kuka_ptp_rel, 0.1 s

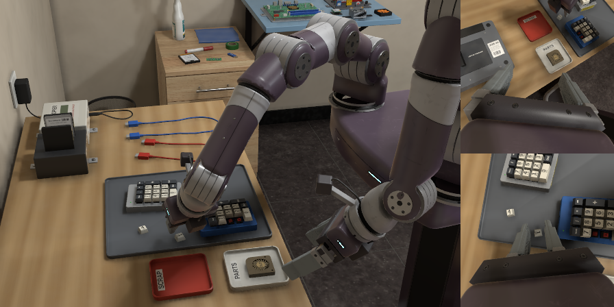R joints -32 59 18 56 142 -67 134, 527 -47 45, 11 -59 -80, -99 -17 -1, 31. L joints 35 8 31 129 90 42 14, 367 220 137, 49 -47 -73, -72 -70 -3, 94. Torso joints 660. Base. Camera 716 924 791, -25 -82 -51, -95 30 0

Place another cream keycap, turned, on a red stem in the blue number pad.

; hold
